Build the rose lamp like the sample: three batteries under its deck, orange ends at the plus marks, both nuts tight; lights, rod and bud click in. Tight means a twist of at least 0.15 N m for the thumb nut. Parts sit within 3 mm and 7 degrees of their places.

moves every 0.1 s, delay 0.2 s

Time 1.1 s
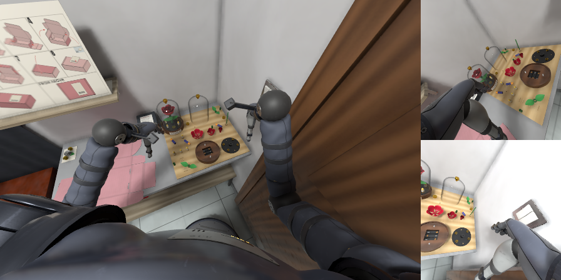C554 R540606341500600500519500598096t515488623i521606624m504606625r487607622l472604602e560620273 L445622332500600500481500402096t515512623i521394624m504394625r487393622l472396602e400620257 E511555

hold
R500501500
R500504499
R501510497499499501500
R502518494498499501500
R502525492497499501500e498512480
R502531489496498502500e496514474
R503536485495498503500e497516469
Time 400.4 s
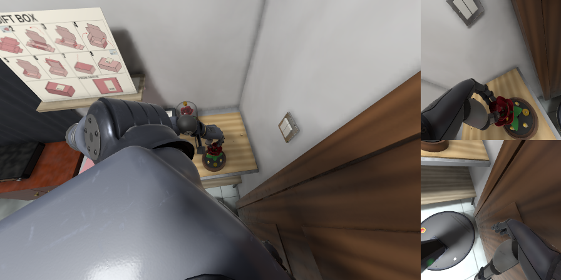C560 R547685218467590473560542568096t515488623i521606624m504606625r487607622l472604602e502612153 L507653330500600501406500466021t516471625i523435625m507435626r490458558l478459553e406596307 E551560

L502501502499500500500
L502503501
L501505500
L500507500
L500508500
L500508500
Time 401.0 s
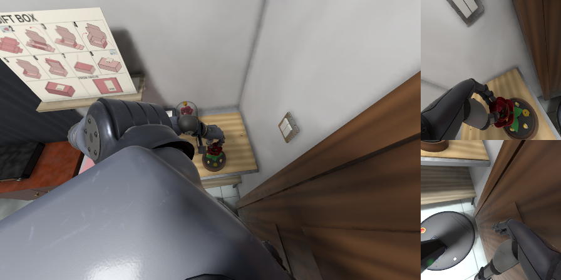C560 R547685218467590473560542568096t515488623i521606624m504606625r487607622l472604602e502612153 L507654330500600500406500466021t516471625i523435625m507435626r490458558l478459553e406597307 E551560

L500508500
L500506500
L500504500
L500503500
hold
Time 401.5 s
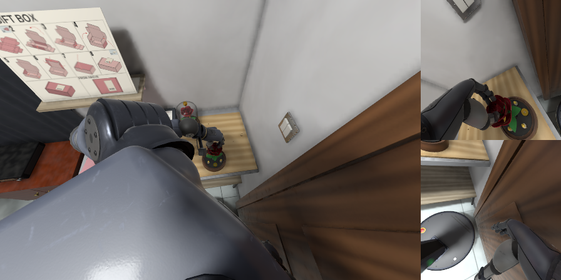C560 R547685218467590473560542568096t515488623i521606624m504606625r487607622l472604602e502612153 L507658330500600500406500466021t516471625i523435625m507435626r490458558l478459553e407598306 E551560

L500502500
L500503500
L500503500
L500503500
hold
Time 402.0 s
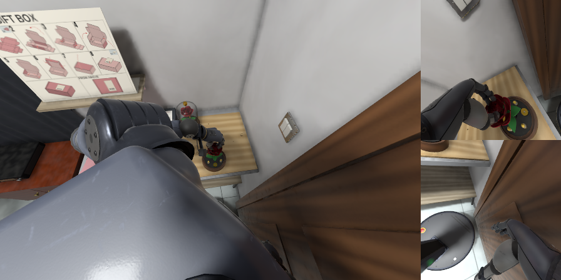C560 R547685218467590473560542568096t515488623i521606624m504606625r487607622l472604602e502612153 L507660330500600500406500466021t516471625i523435625m507435626r490458558l478459553e407599306 E551560

hold
hold
Lt500496499i500502499m500503499
Lt500499500i500500501m500501500
Lt500501500i500498500m500498500
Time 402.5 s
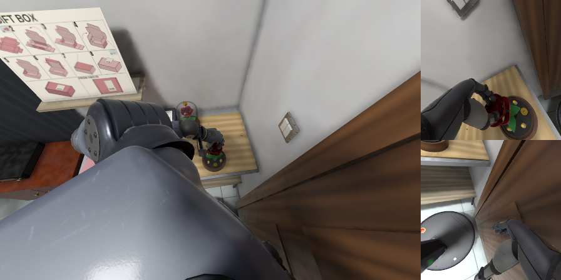C560 R547685218467590473560542568096t515488623i521606624m504606625r487607622l472604602e502612153 L507661330500600500406500466021t516471625i523435625m507435626r490458558l478459553e408599306 E551560

Lt500503500i500497500m500497500
Lt500504500i500496500m500496500
hold
Li500499500m500497500r500500502l500500502
hold
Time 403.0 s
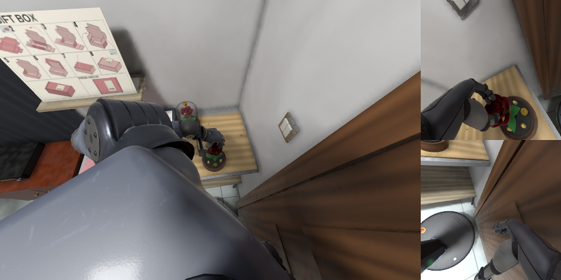C560 R547685218467590473560542568096t515488623i521606624m504606625r487607622l472604602e502612153 L507660330500600500406500466029t515475625i524431625m507432626r490458558l478459553e407599306 E551560

Lt500501500
Lr500500502l500500501
hold
Lr500501501l500501501
Lr500501501
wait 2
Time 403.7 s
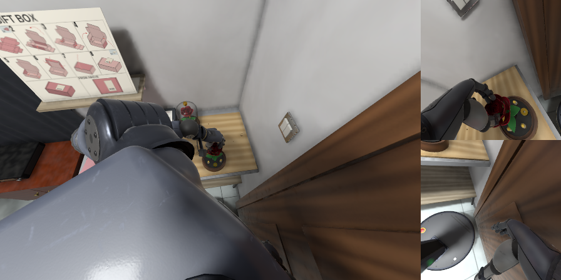C560 R547685218467590473560542568096t515488623i521606624m504606625r487607622l472604602e502612153 L507660330500600500406500466031t515476625i524431625m507429626r490458561l478459555e407599306 E551560

Ll501500501
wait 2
L500496500
L500492499
L501490499m500501500r500501502l500501501
L501491500r500500502l500500502
